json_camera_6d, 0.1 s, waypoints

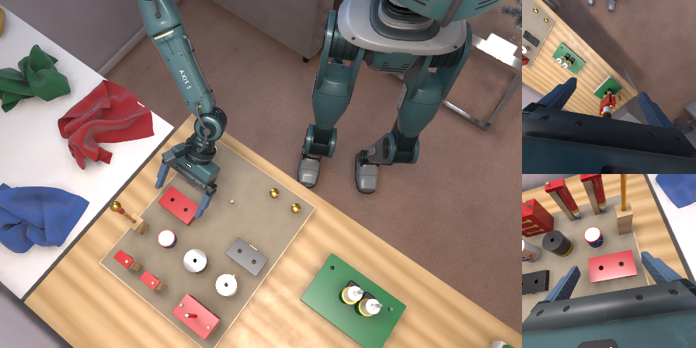R -191 56 979, -41 77 48, -81 -55 20, 110. L 488 36 464, 0 34 94, 99 10 -4, 110. Base. Camera 1767, 0 -34 -94
{"right": {"position": [-0.191, 0.056, 0.979], "rotation": [-0.422, 0.306, -0.854, -0.808, -0.555, 0.201], "gripper": 0.110}, "left": {"position": [0.488, 0.036, 0.464], "rotation": [0.104, -0.935, 0.338, 0.995, 0.096, -0.039], "gripper": 0.110}, "base": [0.000, 0.000, 0.000]}

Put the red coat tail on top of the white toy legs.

{"right": {"position": [-0.196, 0.069, 0.996], "rotation": [-0.421, 0.306, -0.854, -0.808, -0.554, 0.200], "gripper": 0.110}, "left": {"position": [0.488, 0.036, 0.464], "rotation": [0.104, -0.935, 0.338, 0.995, 0.096, -0.039], "gripper": 0.110}, "base": [0.000, 0.000, 0.000]}
